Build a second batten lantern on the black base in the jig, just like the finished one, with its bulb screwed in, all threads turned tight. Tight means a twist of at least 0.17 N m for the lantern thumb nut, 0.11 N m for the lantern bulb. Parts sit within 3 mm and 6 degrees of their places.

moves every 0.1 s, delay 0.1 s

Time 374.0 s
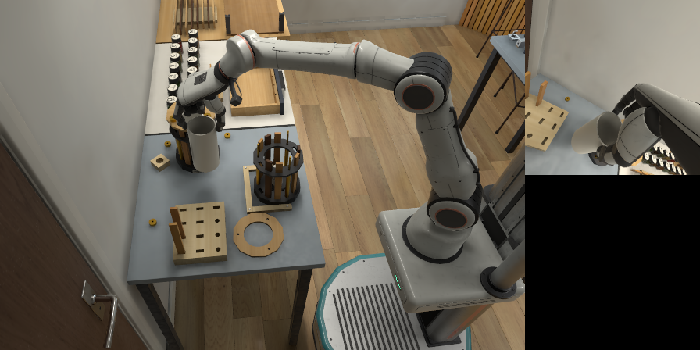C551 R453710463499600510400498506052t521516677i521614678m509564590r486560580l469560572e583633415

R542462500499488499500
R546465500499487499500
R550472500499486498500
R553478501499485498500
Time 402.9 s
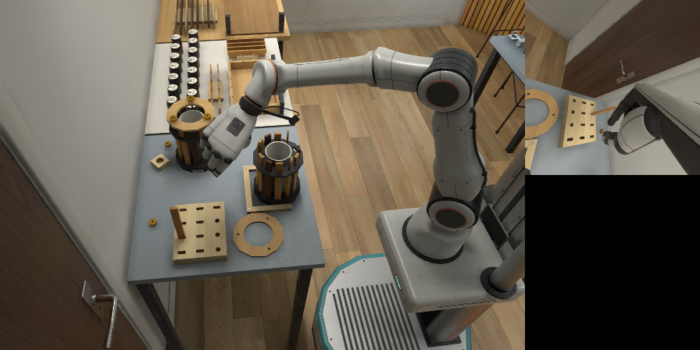C551 R467722432465593513456496411005t521548676i523585678m508563602r486558591l469556582e589630413

R468502476500481500500
R468503476500482500500m500499502
R467504476500482501500i500501500
R468505477500482501500
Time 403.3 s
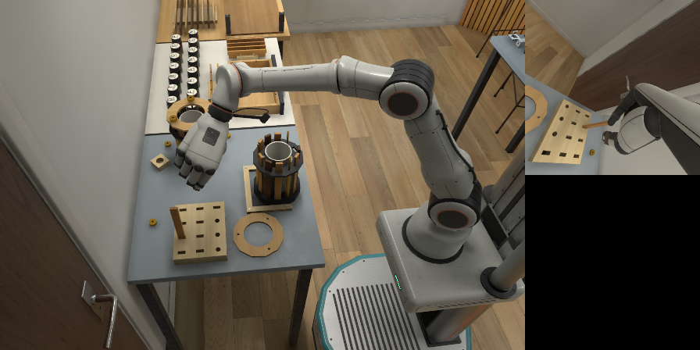C551 R452723421463593503482496402005t521548676i523585678m508563604r486558594l470556584e572640416

R469506477500483501500i499501500
R472508480500485501500i499500500
R482512487499490501500
R493516494499496501500
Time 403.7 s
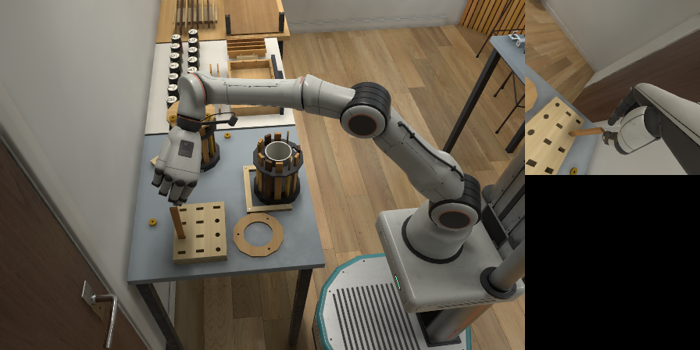C551 R439727411463593494508497400005t521548676i522585678m509562605r486558594l470556584e554656417

R499510499500499501500
R501502500
hold
hold
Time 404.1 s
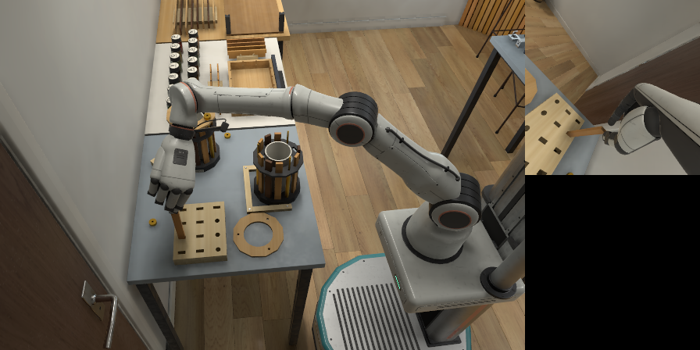C551 R437731409463593492513496401005t521548676i522585678m509562605r486558594l470556584e550661417

hold
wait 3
R502498500
hold
hold
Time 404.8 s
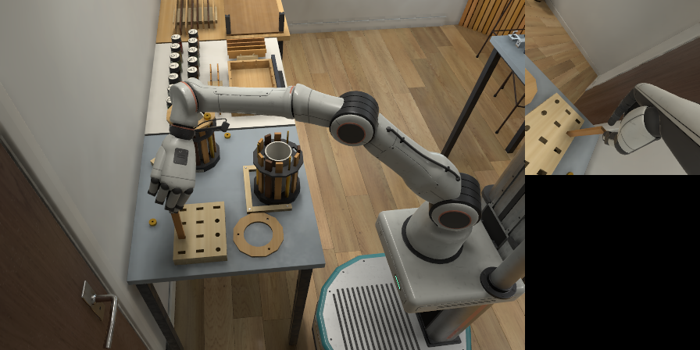C551 R437731409463593492512496401005t521548676i522585678m509562605r486558594l470556584e551660417

hold
R501507500
R500513501500501500500
R500515501
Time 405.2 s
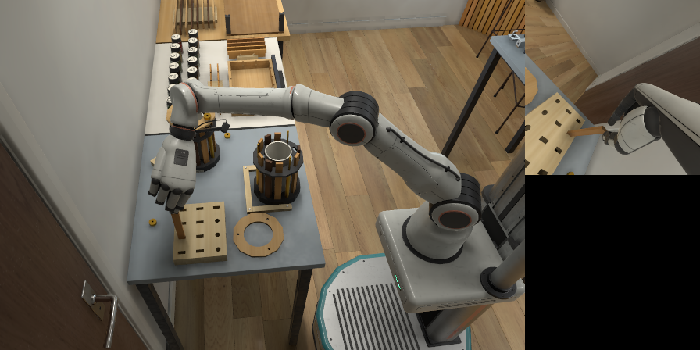C551 R437733409463593492512496401005t521548676i522585678m509562605r486558594l470556584e551660417

R501511500
R502506499
hold
R501499500
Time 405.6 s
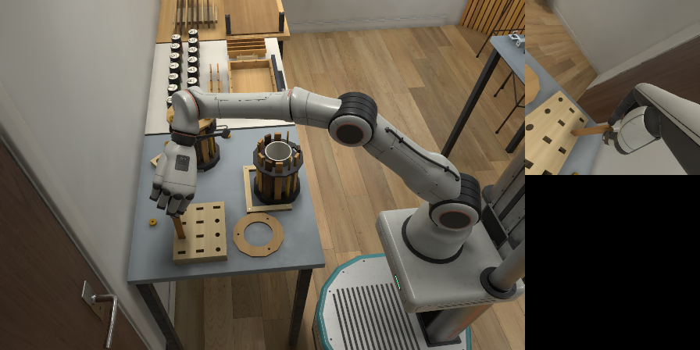C551 R437738409463593492511496401005t521548676i522585678m509562605r486558594l470556584e550661418

Rt500502500i500498500
Rt500505500i500496500
Ri500495500
Rt500504500i500495500
Rt500504500i501495500
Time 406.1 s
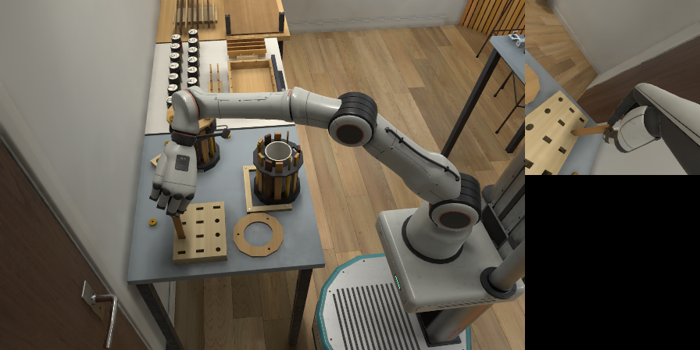C551 R437737409463593492511496401000t521551676i522582678m509562605r486558594l470556584e550661418

Rt501500500i500499500
Rt501505498i501495498m500500499r500500499l500500499
Rt501509496i501491496m500500495r500500496l500500496
Rt501512496i502488496l501500496
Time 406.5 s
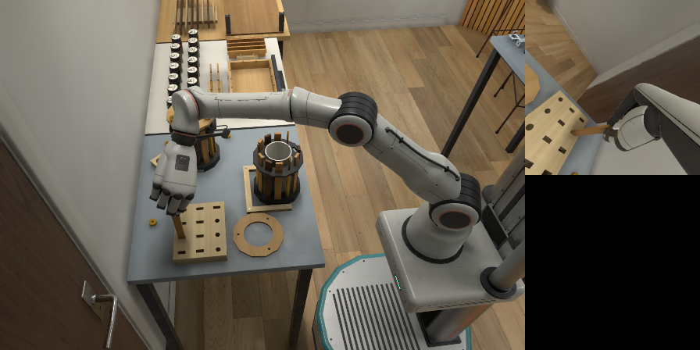C551 R437737409463593492511496401000t521552677i523580679m509562605r486558594l470556584e550661418

Ri502489496m500500495r500500496l501501496
Rm500500496r499500496l501501496
Rm500500496r499500496
Rm500500496r500501496l500501497
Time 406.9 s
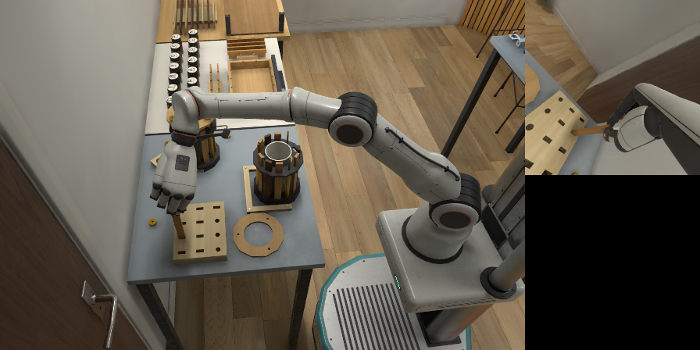C551 R437738409463593492511496401000t522553676i523578678m509563599r486557588l470557579e550661418

R501495500m500500496r500501496l500501497
R501476500m500500496r500501496l500501497
R503456501500501500500m500500496r500501496l500501497
R513449507500504500500m500500496l500501497
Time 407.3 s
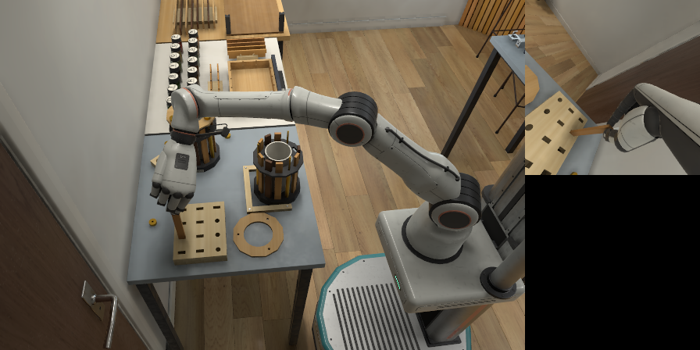C551 R436734409463593492511496401000t522553676i523578678m509563594r486558583l470558575e550661418

R523456514500508500500m500501496r499502498
R531461519499511500500
R535464521499512500500
R536466523500513499500r500502499
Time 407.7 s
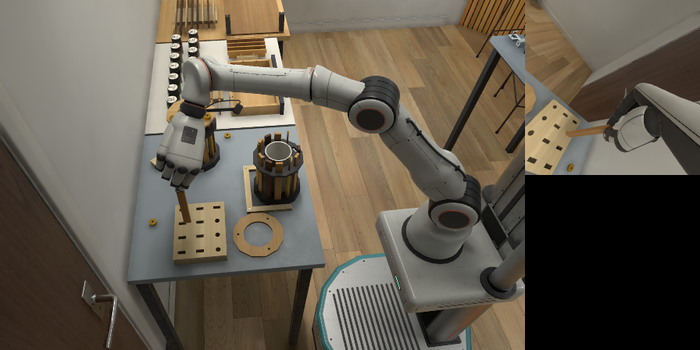C551 R442716414462592495503496400000t522553676i523578678m509564590r486560580l469559573e562648417

R536466523500513499500
R535466522500513499500
R536466522500513499500
R536466523500513499500
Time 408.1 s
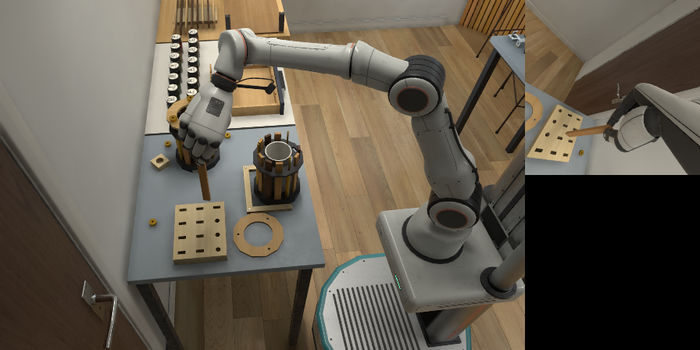C551 R459700426461592503481495402000t522553676i523578678m509564589r486561580l469559572e580634415

R537467523500513499500
R538472524500514499500
R540477526500515499500
R542483527500516499500
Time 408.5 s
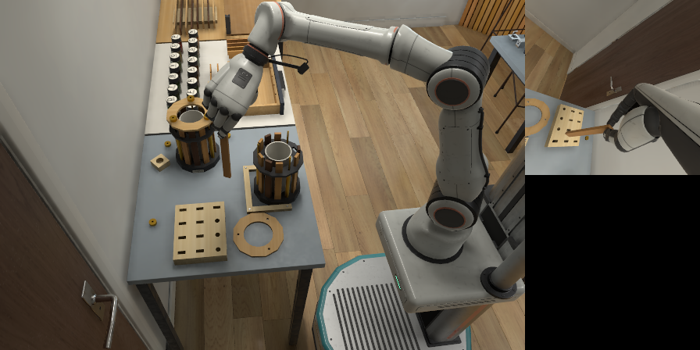C551 R475686437463592510461494408000t522553676i523578678m509564589r486561580l469559572e597627411

R544489529500516499500
R544496529500516499500
R544501529500517499500
R544505529501517499500
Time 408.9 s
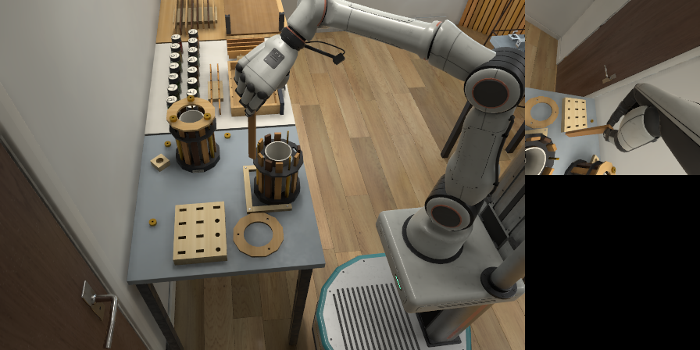C551 R493681450466592518440493420000t522553676i523578678m509564589r486561580l469559572e613623403

R543506529501517499500
R543507530500517499500
R542507529500516498500
R536510524500514498500
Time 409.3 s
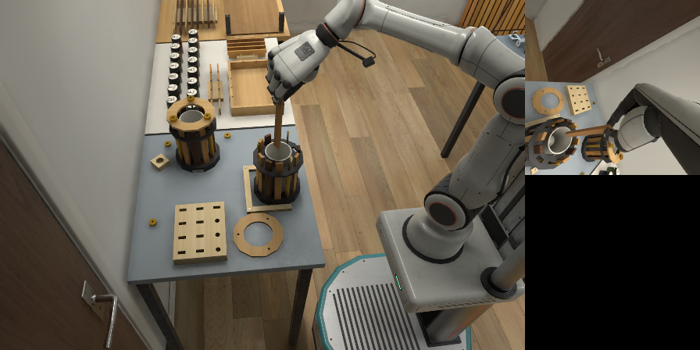C551 R510683462470592525424493436000t521553676i523578678m509564589r486561580l469559572e623623394

R527512518501511498500
R515515511501506498500
R504516504
R500513501
